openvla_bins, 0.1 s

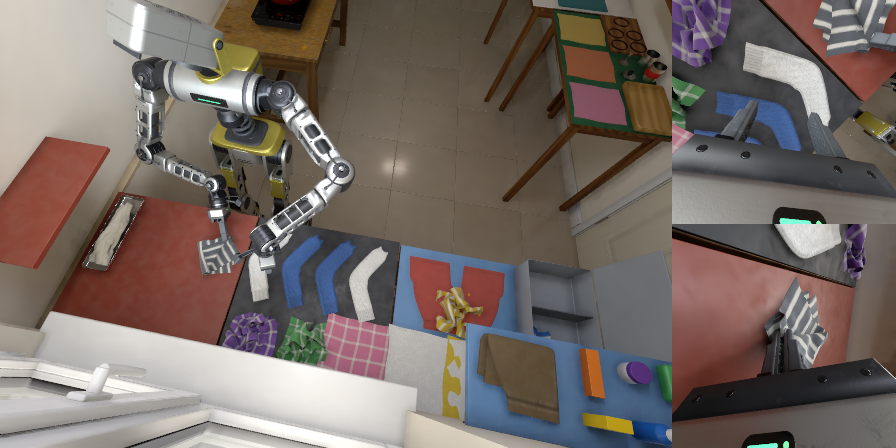R -433 49 1268, 7 96 28, 9 28 -96, 4. L -234 120 1092, -16 39 91, -24 -90 35, 70. Base. Camera 1980, 2 -44 -90

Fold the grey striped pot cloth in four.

127 127 126 127 135 131 2 128 128 128 128 128 128 162 128 128 128
